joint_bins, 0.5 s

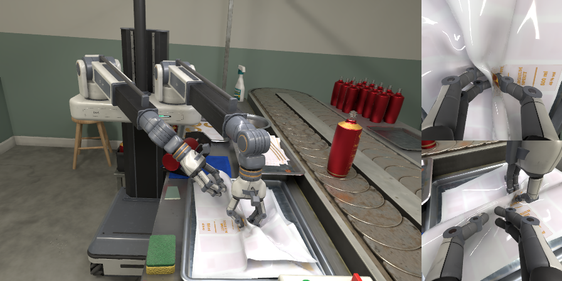R joints -35 80 190 46 -41 29, 605 366 71, 27 77 -58, 95 -32 1, 9, tips 0 -14 146, 12 13 147, -12 13 147. L joints 22 85 272 1 -81 68, 707 433 21, 7 1 -100, 1 -100 -1, 2, tips 0 11 142, 12 -13 145, -12 -3 143. Torso joints 552. Camera 1325 284 529, -92 5 -38, 3 100 7

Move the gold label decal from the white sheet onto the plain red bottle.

128 128 128 128 128 128 20 128 128 128 128 128 128 128 128 128 130 128 130 128 128 126 162 128 175 138 128 87 135 128 79 135 128
